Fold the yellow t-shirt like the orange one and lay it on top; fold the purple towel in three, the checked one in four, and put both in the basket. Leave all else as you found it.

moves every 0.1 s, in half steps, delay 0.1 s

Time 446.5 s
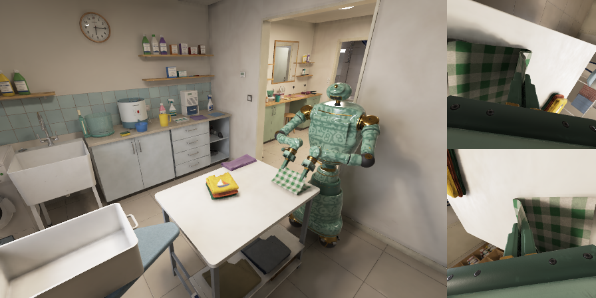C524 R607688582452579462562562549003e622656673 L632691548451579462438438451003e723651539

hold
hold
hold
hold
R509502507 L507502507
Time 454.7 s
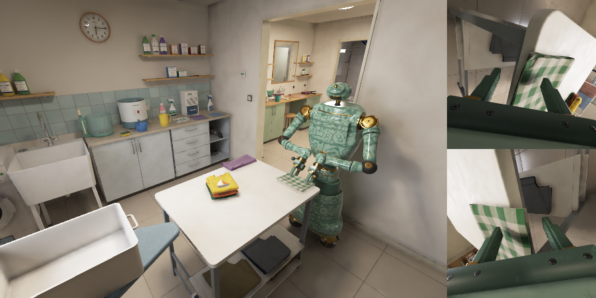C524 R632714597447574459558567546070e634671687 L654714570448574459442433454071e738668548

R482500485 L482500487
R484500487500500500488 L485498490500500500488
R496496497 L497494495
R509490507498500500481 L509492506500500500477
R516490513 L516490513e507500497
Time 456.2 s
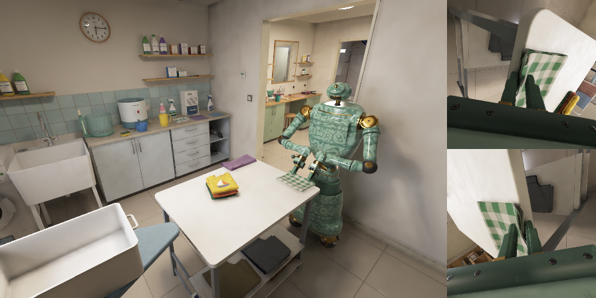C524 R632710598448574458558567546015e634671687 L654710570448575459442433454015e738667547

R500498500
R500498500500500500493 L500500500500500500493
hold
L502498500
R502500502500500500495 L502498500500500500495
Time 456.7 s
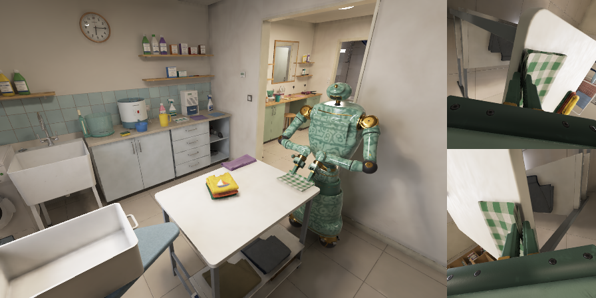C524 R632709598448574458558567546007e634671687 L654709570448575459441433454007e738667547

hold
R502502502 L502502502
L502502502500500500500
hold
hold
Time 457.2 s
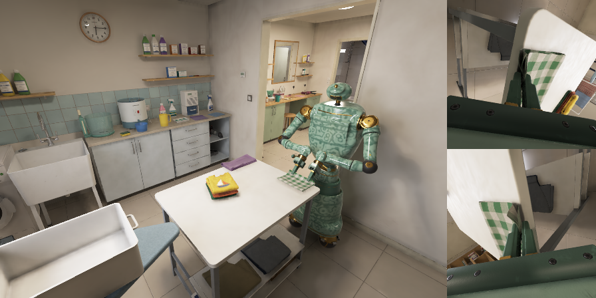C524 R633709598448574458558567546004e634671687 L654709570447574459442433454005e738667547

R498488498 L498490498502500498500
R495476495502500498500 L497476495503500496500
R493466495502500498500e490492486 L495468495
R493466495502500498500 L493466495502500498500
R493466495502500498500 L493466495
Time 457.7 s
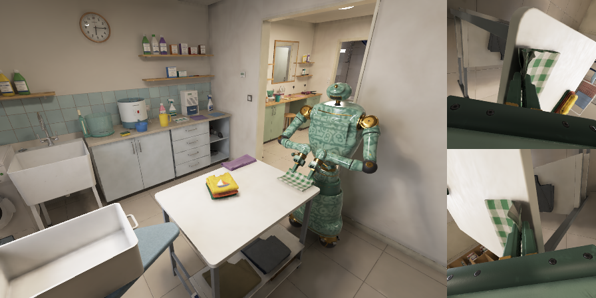C524 R632704597449575459559566547004e633670686 L653704570448575460441434453004e737666547

R493466493503500496500 L493466495503500496500e487488494
R493462493505500495500 L493464495503500494500e483486493
R493460495505502495500 L493460493505498493500
R495458495505502493500 L493458495505498493500
R495456495505500493500 L493456495505500493500
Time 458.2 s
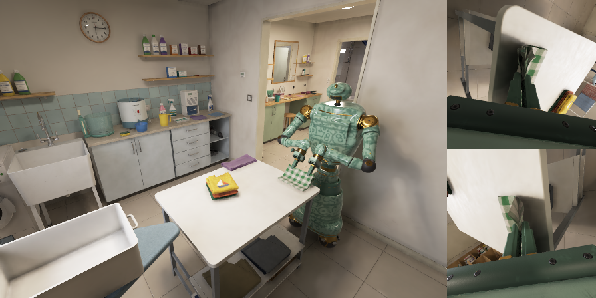C524 R630696595451578461561562549004e632669682 L651696568451579462438438451004e733664545

R493456493507500493500 L493458495505500493500
R493458495507500493500 L493458493507500493500
R493458493507500493500 L493458493507500493500
R495456495505500493500 L495458495505500493500
R498452498507502491500e491482468 L498452498506500491500
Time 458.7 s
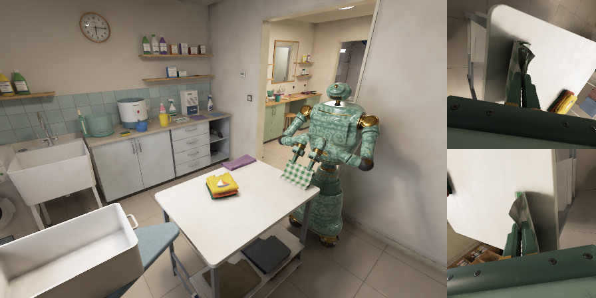C524 R628684594457584466566554552004e632667675 L649684566457584467434446448004e728660545

R500448500507500491500e477466468 L500446500508500489500e467466489
R500442500507500491500e460448469 L502444502508500489500e466456483
R502442502508500489500e449430476 L502444502508500489500
R502444502508500489500e440414481 L502444502510500489500e470434471
R502442502510500489500e440402484 L502442502510500489500e473418465
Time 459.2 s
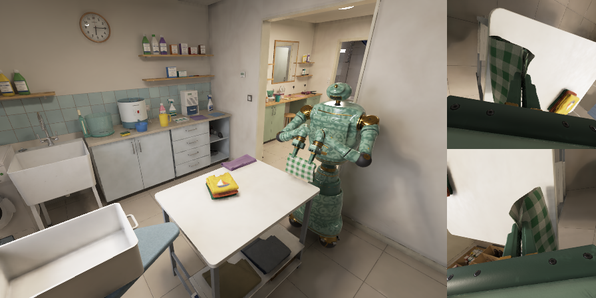C524 R628669594464589472570546555004e624657668 L649670566464589472430455445004e720651541

R501430504507500491500e441382489 L504430503507500491500
R503416505505502493500e444364493 L505416505505500495500
R507410507505502493500e458368495 L507410507505500495500
R507410507505500493500 L507410507505500495500e487388478
R507410505505500493500 L507410505505500495500
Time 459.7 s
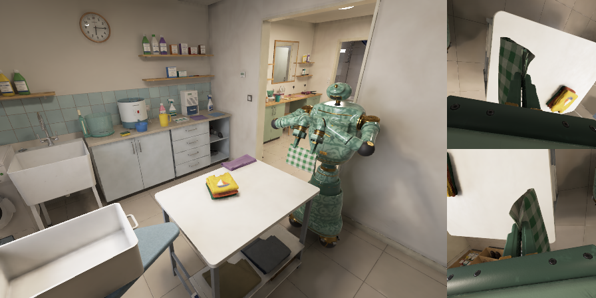C524 R628650595470593477573538557004e610626665 L650650567470593477427462443004e714629534

R507410505503500494500 L507410505505500495500
R507410505503500494500 L507410507505502495500
R507410505505500495500e504404503 L507410507503502494500
R507408505505500495500e510404504 L505410505503500494500e505406509
R507408505503500494500e513412508 L505410505505500495500
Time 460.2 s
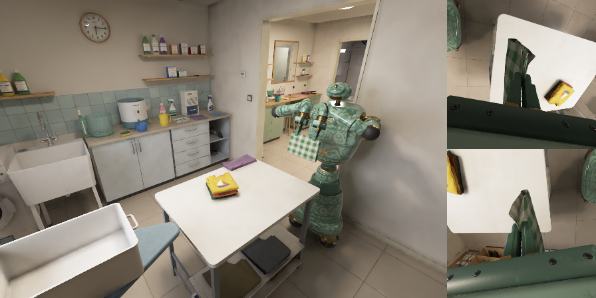C524 R630626596475595481574532559004e609601664 L651626568475595480426468442004e713602532

R507408505503500494500e519412509 L507408505505500495500e505454505
R507416505503500494500e523420508 L507416505503500494500e515418519
R504446503 L504446503e522424514
R502480502 L502478502500500500500e513464506
L500500500e502500498
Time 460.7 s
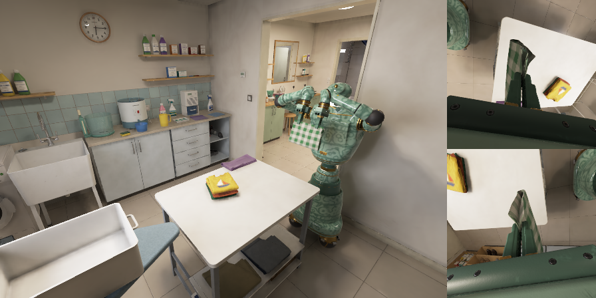C524 R631608597478596482575528559004e614581666 L653608569478596482425472440004e715581536

hold
L500500500
hold
hold
hold
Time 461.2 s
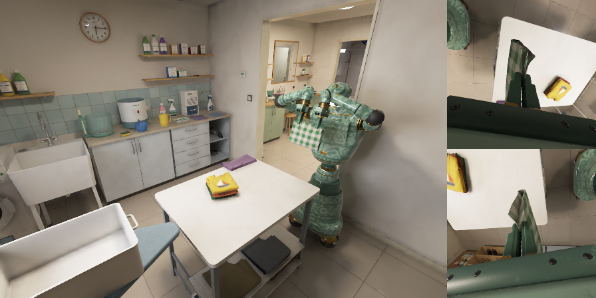C524 R631608596478596482575528559004e614581666 L653608569478596483425472441004e716581536

hold
hold
hold
hold
hold
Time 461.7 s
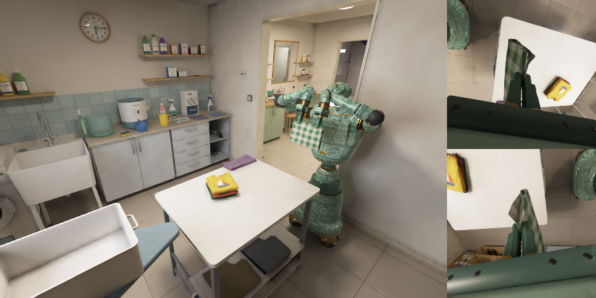C524 R631608596478596482575528559004e614581666 L653608569478596483425472441004e716581536

hold
hold
hold
hold
hold
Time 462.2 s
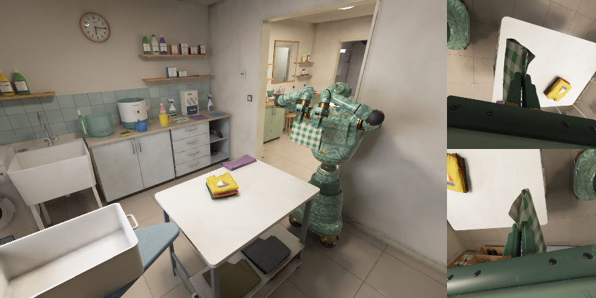C524 R631608596478596482575528559004e614581666 L653608569478596483425472441004e716581536

B500496500
B500490500
B500483500
B500476500
B500470500
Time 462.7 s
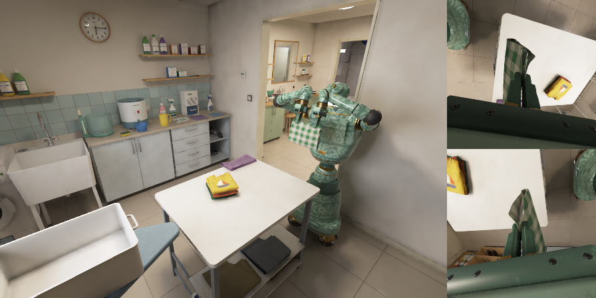C524 R628608600478596483575528559004e611581669 L650608573478596483425472441004e713581539

B501464500
B501460500
B501455500
B500450499
B500445499
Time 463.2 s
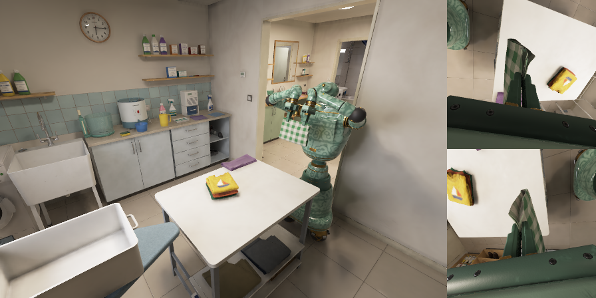C524 R615608616478596483575528559004e599581684 L637608589478596483425472441004e701581554

B500442500
B501439500
B501438500
B501437500
B501436500
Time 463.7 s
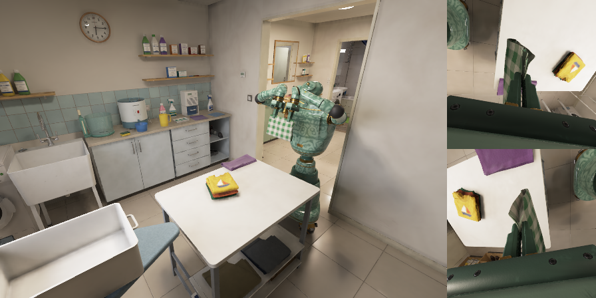C524 R598608638478596482576528559004e580581708 L619608611478596483424472441004e682581578

B500435499
B500436499
B501438500
B501440500
B501442500
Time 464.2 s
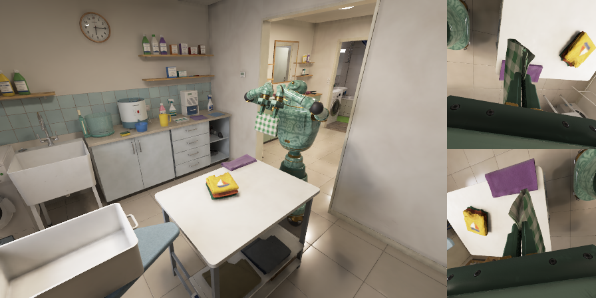C524 R575608667478596482576528559004e559581734 L596608640478596483424472441004e661581604

B500445499
B500449500
B500453500
R504498499502500500500 B501459500
B501464499
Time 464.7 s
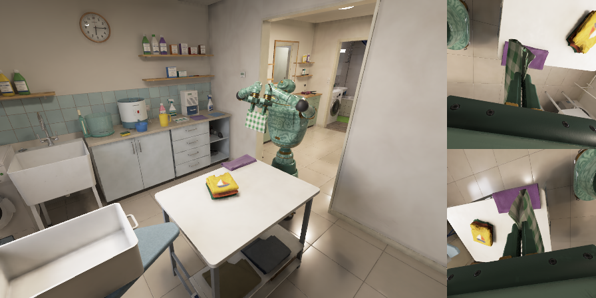C524 R558608689478596482576528559004e542581757 L579608662478596483424472441004e644581626

B500470500
B500476500
B500482500
B500489500
B500495500
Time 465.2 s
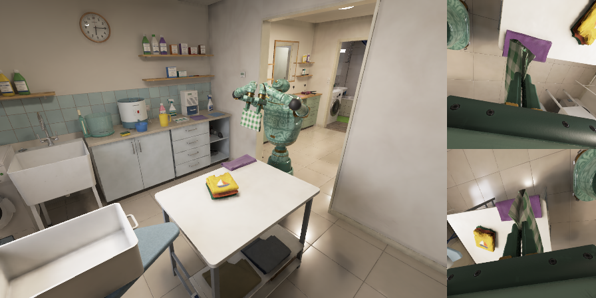C524 R550608699478596483576528559004e533581768 L571608672478596483424472441004e634581638

B500497503
B500494509
B500488516
B501482522
B501477528
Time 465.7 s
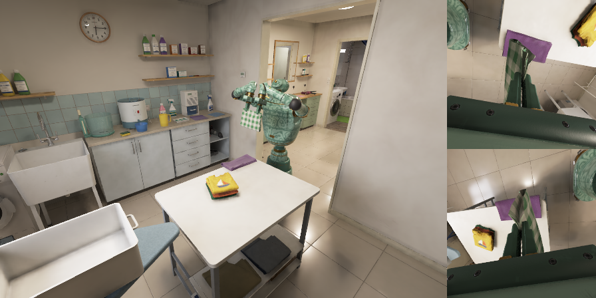C524 R550608699478596483574528562004e531580768 L572608672478596482426472438004e635581640

B501473535
B501469541
B501464547
B502460552
B502455557
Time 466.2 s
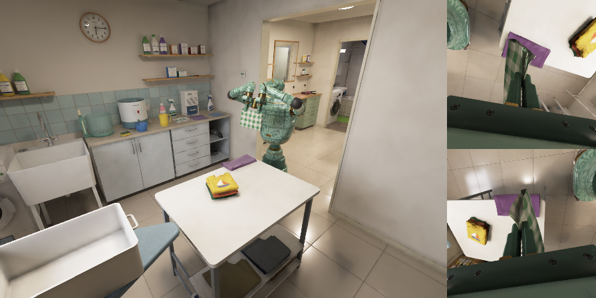C524 R548608697481596480566528570004e520580763 L573608673481596480434472430004e641581650

R498500502 B503451561
B503448566
B504446570
B504443574
B504440577
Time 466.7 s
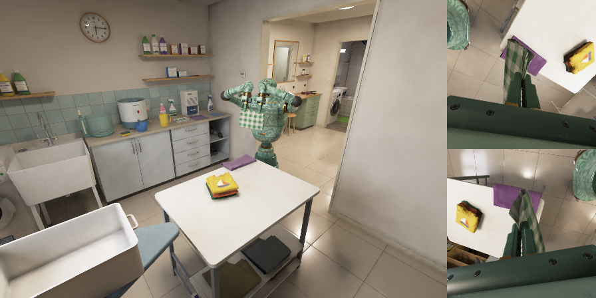C524 R546608694486596476548528583004e504581752 L576608677486596476452472417004e647581669

B504438579
B505437582
B505436583
B505435584
B505434584
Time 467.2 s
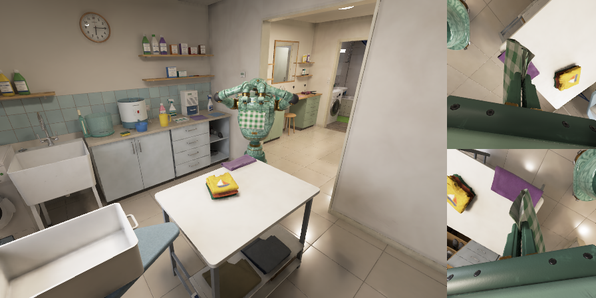C524 R545608689493596473522528594004e488581732 L579608681494596473478472407004e649581694

B505435584
B505435584
B505436583
B505437581
B504439579
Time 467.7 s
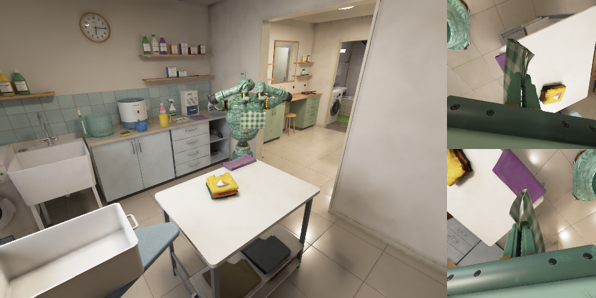C524 R546608683503596473490527596004e479581708 L581608687503596472510472404004e643581720

B504440577
B504442574
B503445570
B503449565
B503452561
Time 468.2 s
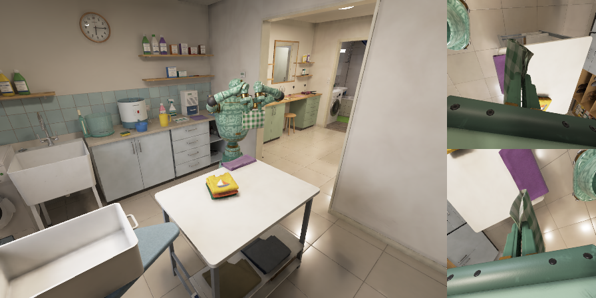C524 R548608679510596474464527589004e476581684 L580608692510596474535472411004e631581741

B503457556
B502461552
B501464546
B501468540
B501473534
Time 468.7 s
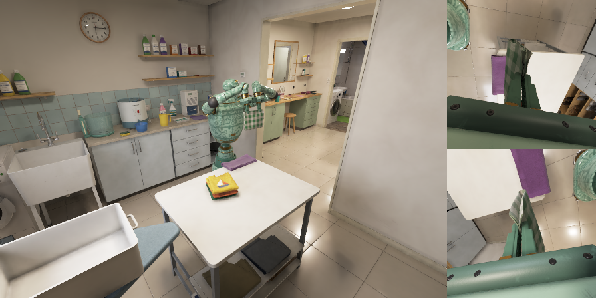C524 R550608677515596477448527581004e479581667 L579608695515596477552472419004e619581754

B501479528
B500484522
B500488515
B500493508
hold
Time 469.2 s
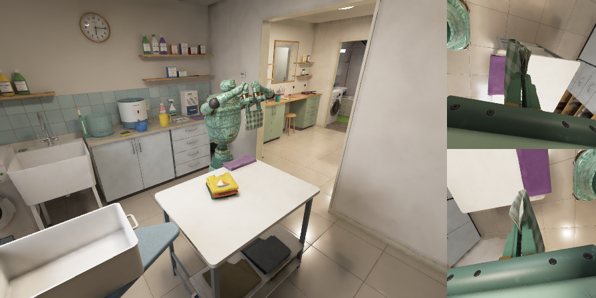C524 R551608676516596478442527576004e481581659 L579608697517596478558472423004e613581759

B500497500
B500494500
B500490500
B500486500
B500482500
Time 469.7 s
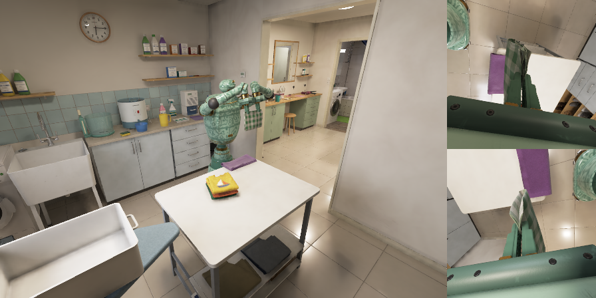C524 R549608674516596478441527576004e480581658 L576608695517596478558472424004e611581758

B500479500
B500475500
B500472500
B500468500
B500465500
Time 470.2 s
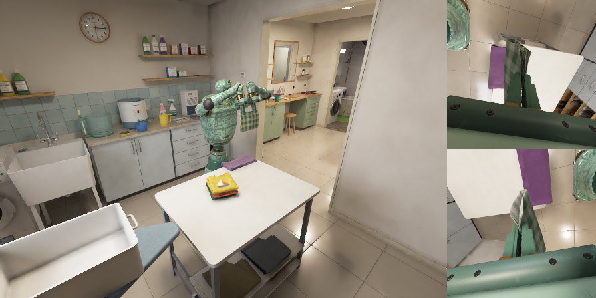C524 R539608666516596478441527576004e470581651 L566608687517596478558472424004e601581751

B500462500
B500460500
B500457500
B500453500
B500450500
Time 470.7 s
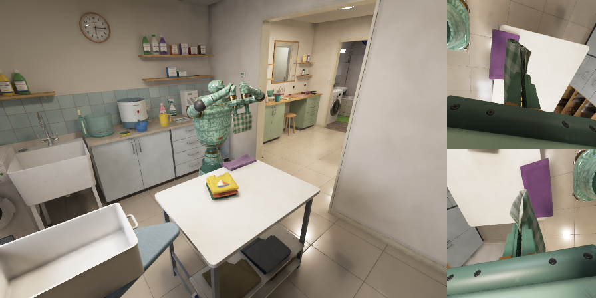C524 R522608654516596478441527576004e454581638 L550608675517596478559472424004e585581739

B500448500
B500446500
B500444500
B500442500
B500440499
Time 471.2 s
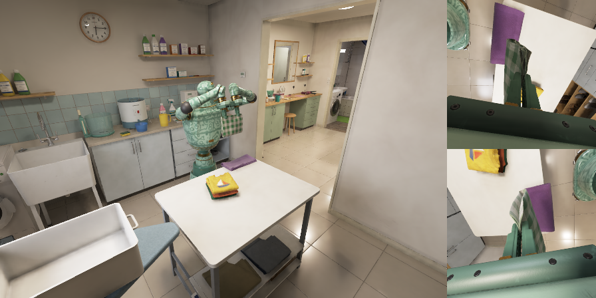C524 R500608636516596478441527576004e432581621 L527608657517596478559472424004e564581722

B500438499
B500436500
B500436500
B500434500
B500434500
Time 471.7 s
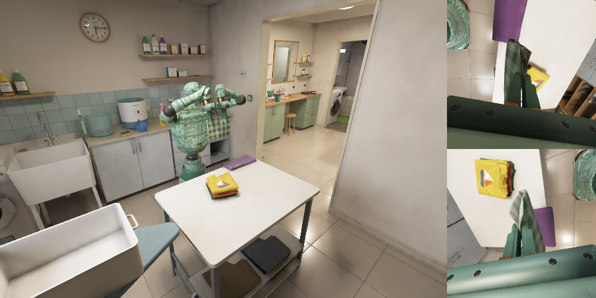C524 R473608616517596478441527576004e406581602 L501608637517596478558472424004e537581702

B500432500
B500432500
B500432500
B500432500
B500432499
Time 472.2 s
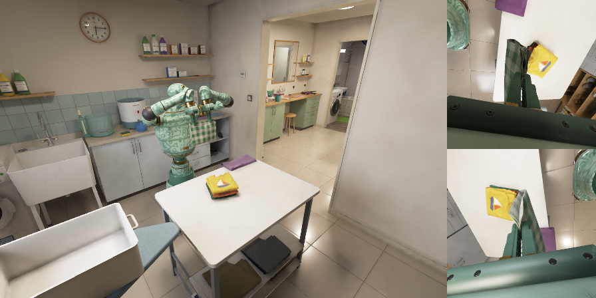C524 R448608597517596478441527576004e378581580 L475608618517596478558472424004e509581680

B500432499
B500432500
B500433500
B500434500
B500435500
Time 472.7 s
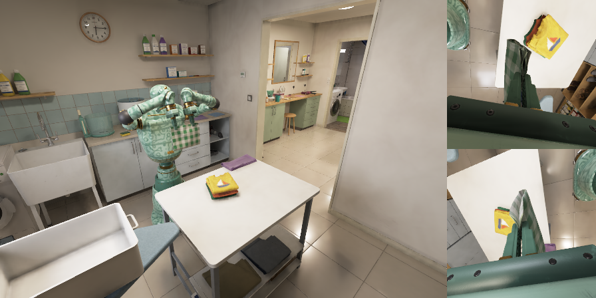C524 R417608573517596478442527576004e350581559 L444608594517596478558472424004e481581659

B500437500
B500438500
B500440500
B500442500
B500444499
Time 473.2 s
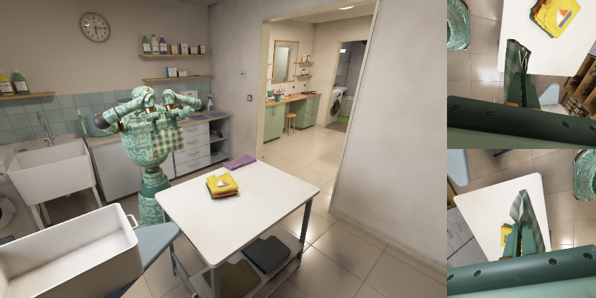C524 R391608553517596478442527576004e323581539 L418608574517596478558472424004e455581639

B500446500
B500448500
B500450500
B500453500
B500456500
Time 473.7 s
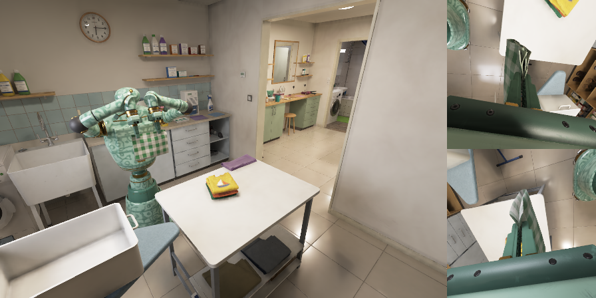C524 R369608537517596478442527576004e301581522 L396608558517596478558472424004e432581622

B500460500
B500463500
B499465500
B499468499
B500472499
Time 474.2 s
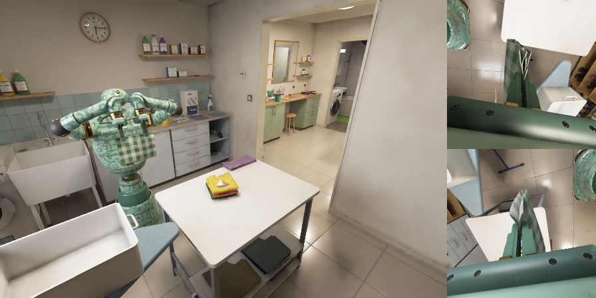C524 R353608524516596478442527576004e284581509 L380608545517596478558472424004e416581609

B501476500
B500479500
B500482500
B500486500
B500490500
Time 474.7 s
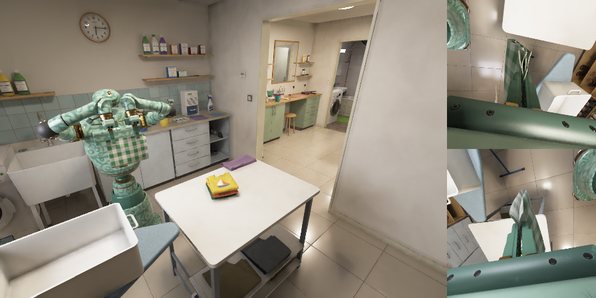C524 R343608517516596478442527576004e274581502 L371608538517596478558472423004e406581601

B500494500
hold
hold
hold
hold
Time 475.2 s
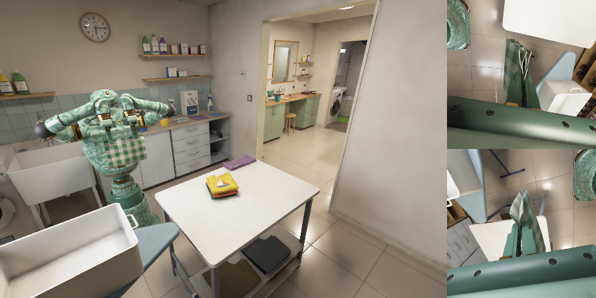C524 R342608516516596478442527576004e272581500 L369608537517596478558472423004e403581600

hold
hold
hold
hold
hold
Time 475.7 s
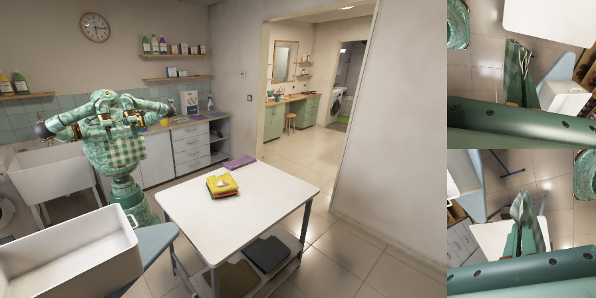C524 R342608516516596478442527576004e272581500 L369608537517596478558472423004e403581600

hold
hold
B501497500
B504491500
B508483501
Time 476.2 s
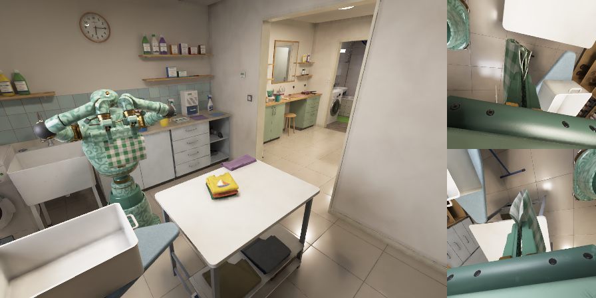C524 R341608516516596478442528576004e272581500 L369608537517596478558472424004e403581599

B513474501
B516466501
B519460500
B522455501
B524451501
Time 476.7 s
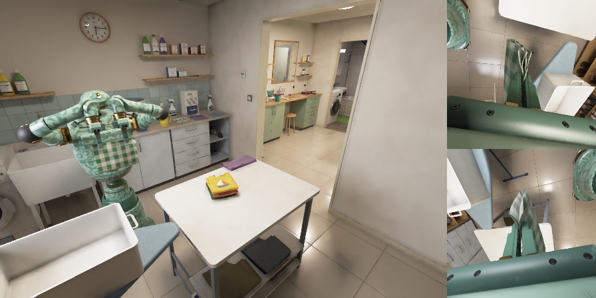C524 R333608500516596478442528576004e265581486 L361608521517596478558472424004e396581586

B524449501
B524449501
B524450501
B523454501
B520458501
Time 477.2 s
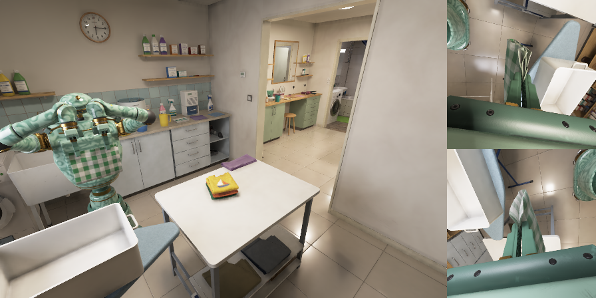C524 R320608474517596478441528576004e252581460 L348608495517596478559472424004e383581560

B517464501
B514471501
B511479500
B506487500
hold
